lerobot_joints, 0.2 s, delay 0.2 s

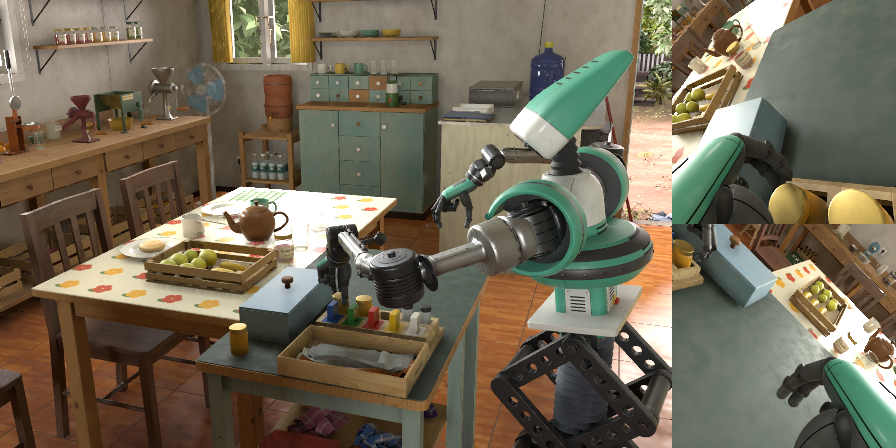R joints 102 90 -88 134 79 -60 25, 422 -253 994, 1 0 -100, 92 38 1, 62, tips 15 9 124, 24 85 126, 6 85 126, -10 40 66, -21 39 60. L joints 77 52 -76 97 78 -53 1, 556 146 887, -3 0 -100, -73 68 2, 50, tips 15 -14 125, 24 -79 125, 6 -80 125, -10 -41 66, -21 -39 59. Torso joints 242. Base. Camera -361 1556 1594, 53 -80 -29, -84 -54 -2
{"right_j1.pos": 101.5, "right_j2.pos": 90.2, "right_j3.pos": -88.4, "right_j4.pos": 134.3, "right_j5.pos": 78.7, "right_j6.pos": -59.9, "right_j7.pos": 25.4, "right_grip.pos": 64, "right_thumb_x.pos": 14.7, "right_thumb_y.pos": 8.6, "right_thumb_z.pos": 124.5, "right_index_x.pos": 23.6, "right_index_y.pos": 85.1, "right_index_z.pos": 125.9, "right_middle_x.pos": 6.3, "right_middle_y.pos": 85.2, "right_middle_z.pos": 125.5, "right_ring_x.pos": -9.7, "right_ring_y.pos": 40.3, "right_ring_z.pos": 66.1, "right_little_x.pos": -21.1, "right_little_y.pos": 38.9, "right_little_z.pos": 59.7, "left_j1.pos": 76.7, "left_j2.pos": 52.1, "left_j3.pos": -76.0, "left_j4.pos": 97.2, "left_j5.pos": 78.0, "left_j6.pos": -53.1, "left_j7.pos": 0.9, "left_grip.pos": 53, "left_thumb_x.pos": 14.7, "left_thumb_y.pos": -14.1, "left_thumb_z.pos": 124.6, "left_index_x.pos": 23.8, "left_index_y.pos": -79.1, "left_index_z.pos": 125.0, "left_middle_x.pos": 6.1, "left_middle_y.pos": -80.0, "left_middle_z.pos": 125.3, "left_ring_x.pos": -10.2, "left_ring_y.pos": -40.8, "left_ring_z.pos": 65.6, "left_little_x.pos": -21.5, "left_little_y.pos": -39.1, "left_little_z.pos": 59.3, "t1.pos": 242.0, "forward.pos": 0.0, "left.pos": 0.0, "turn_left.pos": 0.0}

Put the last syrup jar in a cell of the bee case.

{"right_j1.pos": 101.5, "right_j2.pos": 90.2, "right_j3.pos": -88.4, "right_j4.pos": 134.3, "right_j5.pos": 78.7, "right_j6.pos": -59.9, "right_j7.pos": 25.3, "right_grip.pos": 64, "right_thumb_x.pos": 14.8, "right_thumb_y.pos": 9.1, "right_thumb_z.pos": 124.4, "right_index_x.pos": 23.6, "right_index_y.pos": 85.3, "right_index_z.pos": 125.9, "right_middle_x.pos": 6.2, "right_middle_y.pos": 85.4, "right_middle_z.pos": 125.5, "right_ring_x.pos": -9.8, "right_ring_y.pos": 40.3, "right_ring_z.pos": 65.7, "right_little_x.pos": -20.8, "right_little_y.pos": 38.9, "right_little_z.pos": 59.7, "left_j1.pos": 77.6, "left_j2.pos": 52.3, "left_j3.pos": -75.3, "left_j4.pos": 97.8, "left_j5.pos": 78.7, "left_j6.pos": -54.6, "left_j7.pos": 1.1, "left_grip.pos": 53, "left_thumb_x.pos": 14.8, "left_thumb_y.pos": -14.4, "left_thumb_z.pos": 124.6, "left_index_x.pos": 23.8, "left_index_y.pos": -79.3, "left_index_z.pos": 125.1, "left_middle_x.pos": 6.0, "left_middle_y.pos": -79.5, "left_middle_z.pos": 125.2, "left_ring_x.pos": -10.2, "left_ring_y.pos": -40.4, "left_ring_z.pos": 65.8, "left_little_x.pos": -21.4, "left_little_y.pos": -39.6, "left_little_z.pos": 58.9, "t1.pos": 242.0, "forward.pos": 0.0, "left.pos": 0.0, "turn_left.pos": 0.0}
